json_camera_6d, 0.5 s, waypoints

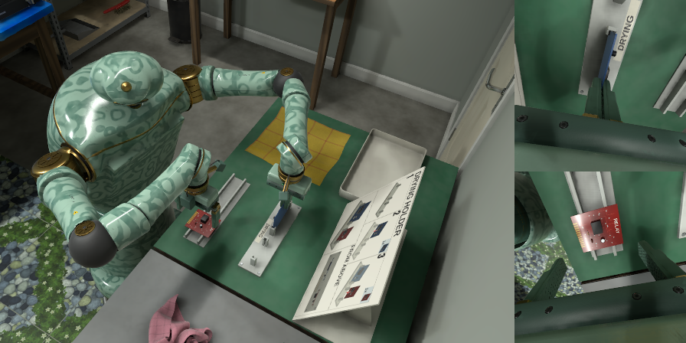R -163 115 1156, -6 66 75, 87 41 -29, 105. L 80 91 1212, -6 67 74, -88 -39 28, 1. Base. Camera 1042, 6 -66 -75
{"right": {"position": [-0.163, 0.115, 1.156], "rotation": [0.497, -0.635, 0.592, 0.866, 0.409, -0.289], "gripper": 0.105}, "left": {"position": [0.080, 0.091, 1.212], "rotation": [-0.474, 0.636, -0.609, -0.878, -0.391, 0.276], "gripper": 0.001}, "base": [0.000, 0.000, 0.000]}

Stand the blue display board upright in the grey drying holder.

{"right": {"position": [-0.162, 0.115, 1.156], "rotation": [0.497, -0.634, 0.592, 0.866, 0.410, -0.288], "gripper": 0.105}, "left": {"position": [0.079, 0.092, 1.214], "rotation": [-0.474, 0.637, -0.608, -0.878, -0.392, 0.275], "gripper": 0.022}, "base": [0.000, 0.000, 0.000]}
